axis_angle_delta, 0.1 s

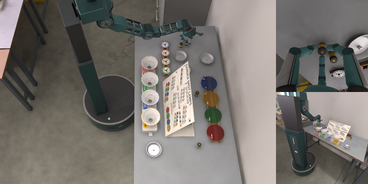R 681 -50 44, 0 0 -100, -97 -25 0, 33, tips 0 -25 152, 22 12 152, -22 13 152. Base. Camera -110 -1200 1741, 14 45 -88, 94 -35 -3

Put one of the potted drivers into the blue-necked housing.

position: 0.0 0.0 0.0; gripper: 2.7; thumb: 0.0 0.4 0.0; index: -0.4 -0.2 0.0; middle: 0.3 -0.2 0.0
base: 0.0 0.0 0.0
